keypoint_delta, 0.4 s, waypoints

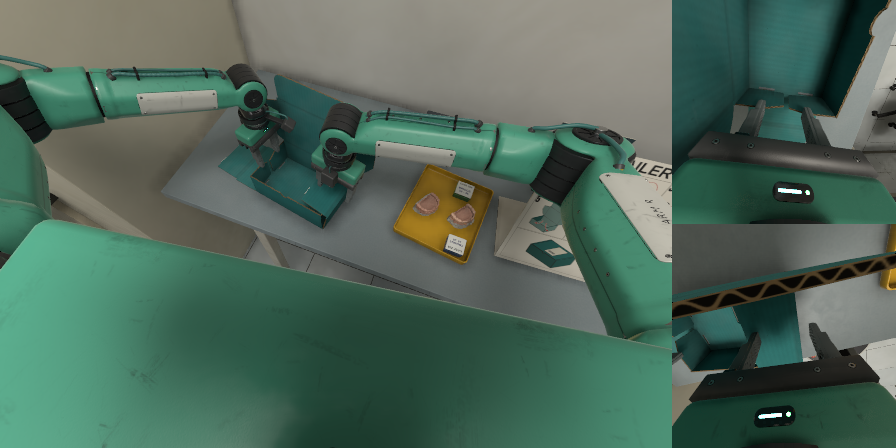R -2 590 397, -6 100 5, 84 8 -53, 72. L -187 603 519, 1 100 0, -56 1 -83, 54. Base. Camera 687, 0 89 45, 100 0 0

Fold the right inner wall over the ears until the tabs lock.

R522519487477476515438504539 L498508499497500496502501503 B500500500
